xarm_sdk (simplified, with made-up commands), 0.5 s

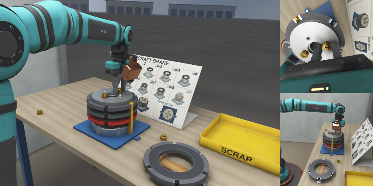R 686 -79 174, 0 0 -100, 81 -59 0, 31. Camera -147 -336 482, 92 18 -35, 21 -98 4
arm.set_servo_cartesian([685.8, -79.1, 174.0, -179.9, 0.0, 54.1])
arm.set_gripper_position(241)

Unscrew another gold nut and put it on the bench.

arm.set_servo_cartesian([686.1, -79.5, 174.1, -179.8, 0.0, 61.9])
arm.set_gripper_position(1)
